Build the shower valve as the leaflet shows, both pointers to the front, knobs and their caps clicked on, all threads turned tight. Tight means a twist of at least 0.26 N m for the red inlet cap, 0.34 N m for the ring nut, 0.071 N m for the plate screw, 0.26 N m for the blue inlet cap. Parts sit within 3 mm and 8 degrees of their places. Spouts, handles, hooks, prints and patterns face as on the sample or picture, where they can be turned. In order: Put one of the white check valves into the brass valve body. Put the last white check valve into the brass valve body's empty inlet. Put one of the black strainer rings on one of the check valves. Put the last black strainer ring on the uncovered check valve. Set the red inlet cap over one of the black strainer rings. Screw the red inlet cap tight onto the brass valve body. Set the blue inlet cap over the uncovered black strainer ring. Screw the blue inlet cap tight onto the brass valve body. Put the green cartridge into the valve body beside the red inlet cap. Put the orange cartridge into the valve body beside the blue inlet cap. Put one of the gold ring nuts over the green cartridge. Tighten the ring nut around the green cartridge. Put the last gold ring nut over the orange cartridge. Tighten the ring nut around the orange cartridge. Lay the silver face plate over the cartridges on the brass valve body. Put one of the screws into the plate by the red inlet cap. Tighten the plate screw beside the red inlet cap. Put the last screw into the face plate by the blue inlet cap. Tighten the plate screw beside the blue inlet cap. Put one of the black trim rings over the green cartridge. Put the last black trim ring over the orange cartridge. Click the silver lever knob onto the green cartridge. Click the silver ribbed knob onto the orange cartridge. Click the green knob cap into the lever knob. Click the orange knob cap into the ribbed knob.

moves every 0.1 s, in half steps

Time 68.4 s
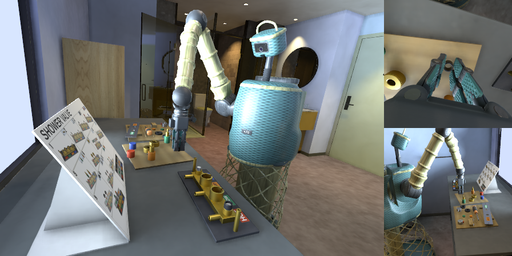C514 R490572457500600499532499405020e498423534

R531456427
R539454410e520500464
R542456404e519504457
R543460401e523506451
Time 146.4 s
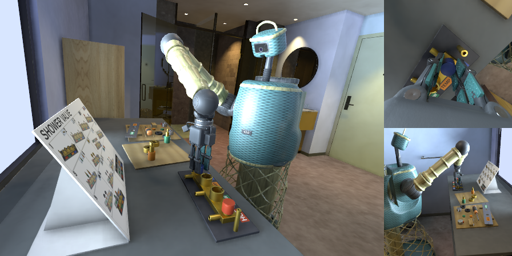C514 R511571408501600499583500556029e471459507

R500500500500608500500
R500502500501608502500e554452487
R500502500503604501490
R500502500502582499500
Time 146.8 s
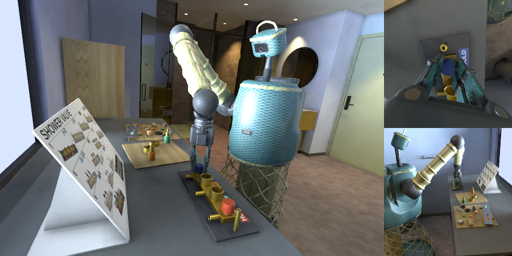C514 R512571408501600498598499481029e482449505

R500502500503546501510
R500502500502480499506e487512502
R500500500500422500500e447540510
R498500501500398500500
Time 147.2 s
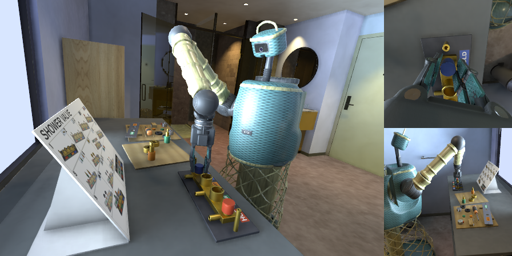C514 R511571408501600499600499507035e480450506

R500498500500392500500e445550511
R504498498500392500500
R502500499500396500500e453548509
R500500500499420498500
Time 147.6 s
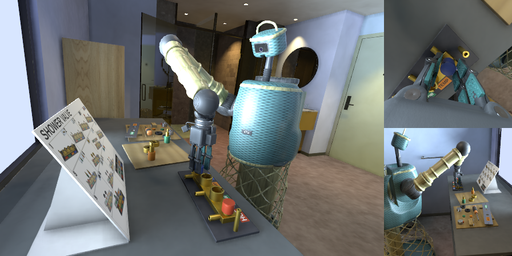C514 R512571408501600499566500575035e469461507

R500500500499456498487
R502500499500518500500
R502500499501578502500e530466494
R502500499501604502500
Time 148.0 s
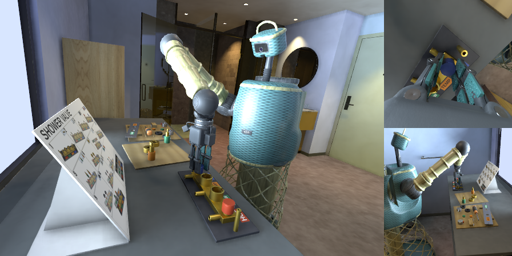C514 R511571408501600499577500564030e470460507

R500502500500608500500e548452493
R500502500500608500500
R500502500501600502490e554454487
R500502500503568501500
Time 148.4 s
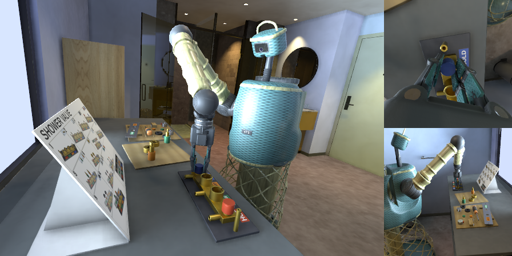C514 R512571408501600499599499483029e481449506

R500502500502534499500
R500502500500518500500
R500502500500514500500
R500502500500514500500
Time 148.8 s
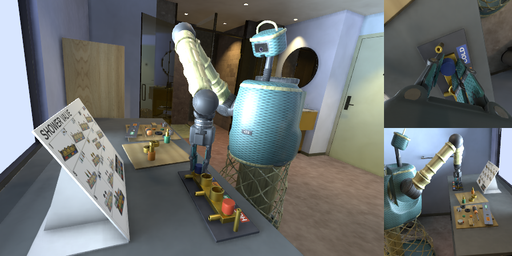C514 R512571408501600498595499468029e485446505

R500502500500512500500
hold
R500502500500502500500
hold
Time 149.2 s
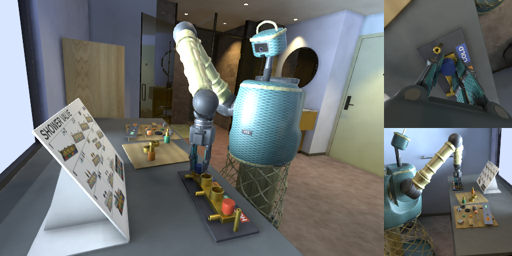C514 R512571408501600498593498464029e486446504

hold
R500502500500452500510
R500502500500408500506e443546510
R500500500500394500500
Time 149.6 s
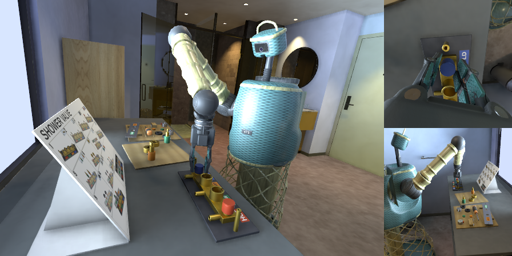C514 R512571408501600499600499497038e480450506

R500498500500392500500e445552511
R504498498498392501500
R501500497500398500500e455548508
R500500500500420500500
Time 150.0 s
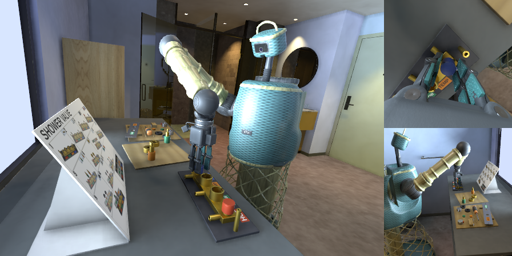C514 R512571408501600499571500570035e469461507

R500500500500454500486
R503500501500520500500e506492499
R502500499500578500500
R500500500500602500500e540456492
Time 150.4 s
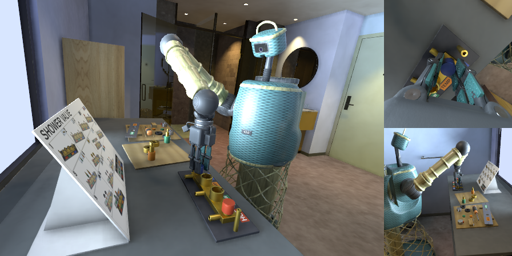C514 R511571408501600499583500556029e470460507

R500502500500608500500
R500502500500608500500e553450490
R500502500502604499490
R500502500502580499500e544466490
